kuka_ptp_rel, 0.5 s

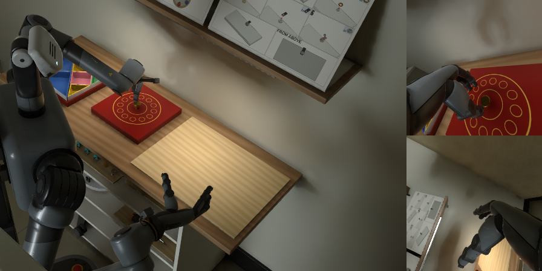R joints -30 17 54 140 -77 62 -114, 355 -317 406, 53 84 13, 82 -48 -31, 96, tips 17 -13 122, 29 106 123, 6 107 125, -18 107 121. L joints 31 85 -56 122 41 -87 122, 499 403 91, -1 -1 -100, -38 -93 1, 47, tips 16 -15 123, 26 -79 125, 6 -79 124, -13 -40 67. Torso joints 661. Base. Camera -78 -1035 1399, 39 61 -69, 89 -44 12

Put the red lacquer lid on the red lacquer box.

R: PTP_REL {A1 0.03, A2 0.08, A3 -0.02, A4 -0.03, A5 -0.04, A6 -0.03, A7 0.07}
L: PTP_REL {A1 0.22, A2 -1.68, A3 -0.62, A4 -0.63, A5 -1.05, A6 -1.11, A7 0.76}
